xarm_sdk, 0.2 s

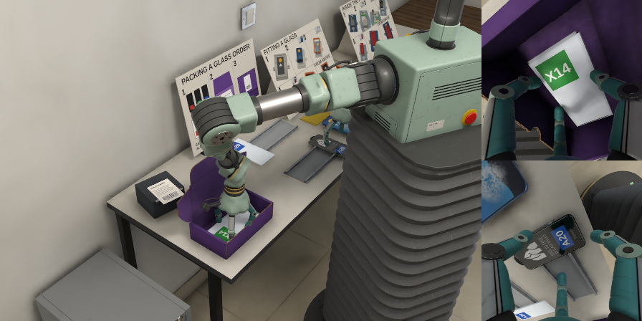R 422 -19 59, 0 0 -100, -87 49 0, 100, tips 0 -58 146, 50 29 147, -50 29 147. L 167 499 24, 3 1 -100, 87 50 3, 79, tips 0 57 147, 34 -25 146, -34 -25 146. Base. Camera -915 900 1134, 75 -29 -60, -37 -93 0
right.set_servo_cartesian([422.3, -18.9, 59.0, -179.8, 0.1, -119.4])
right.set_gripper_position(598)
right.move_thumb(0.0, -58.1, 146.5)
right.move_index(49.9, 29.0, 146.6)
right.move_middle(-50.2, 29.2, 146.8)
left.set_servo_cartesian([167.5, 498.7, 24.3, 178.3, 0.1, 120.1])
left.set_gripper_position(472)
left.move_thumb(0.0, 57.4, 146.7)
left.move_index(34.3, -25.3, 146.1)
left.move_middle(-34.0, -25.3, 146.3)
base.move(0.0, 0.0, 0.0)

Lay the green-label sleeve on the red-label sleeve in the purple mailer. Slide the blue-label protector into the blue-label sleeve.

right.set_servo_cartesian([422.4, -18.9, 58.9, -179.8, 0.1, -119.4])
right.set_gripper_position(600)
right.move_thumb(0.0, -58.3, 146.4)
right.move_index(50.1, 29.3, 146.5)
right.move_middle(-50.6, 29.3, 146.8)
left.set_servo_cartesian([167.1, 498.5, 22.4, 178.2, 0.1, 120.1])
left.set_gripper_position(473)
left.move_thumb(0.0, 54.4, 146.7)
left.move_index(43.3, -26.3, 147.1)
left.move_middle(-43.0, -26.3, 147.3)
base.move(0.0, -0.1, 0.0)
